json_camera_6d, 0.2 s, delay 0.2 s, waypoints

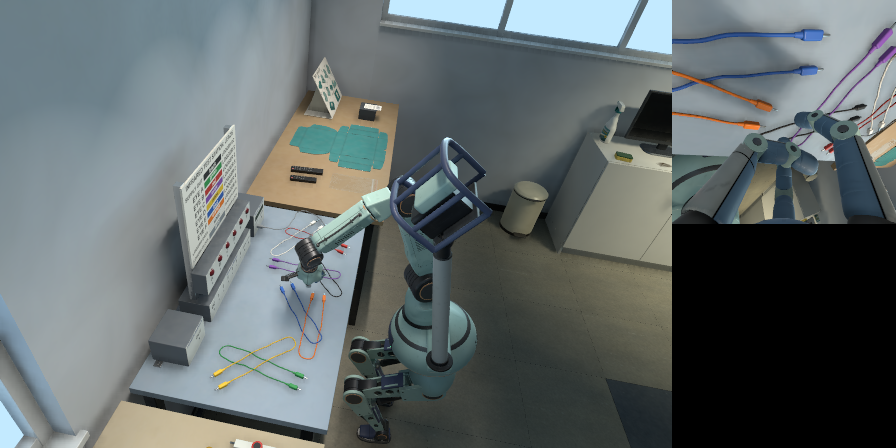R -95 213 1612, -4 49 87, 13 -86 49, 32, tips 0 27 108, 19 11 147, -20 11 147. Base. Camera 1236, 10 -79 -61
{"arm": {"position": [-0.095, 0.213, 1.612], "rotation": [-0.991, -0.131, 0.027, 0.127, -0.862, 0.490], "gripper": 0.032, "thumb": [0.000, 0.027, 0.108], "index": [0.019, 0.011, 0.147], "middle": [-0.020, 0.011, 0.147]}, "base": [0.000, 0.000, 0.000]}

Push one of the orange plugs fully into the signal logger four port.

{"arm": {"position": [-0.089, 0.239, 1.610], "rotation": [-0.980, -0.180, 0.087, 0.200, -0.856, 0.478], "gripper": 0.032, "thumb": [0.000, 0.027, 0.107], "index": [0.020, 0.012, 0.147], "middle": [-0.019, 0.012, 0.147]}, "base": [0.000, 0.000, 0.000]}
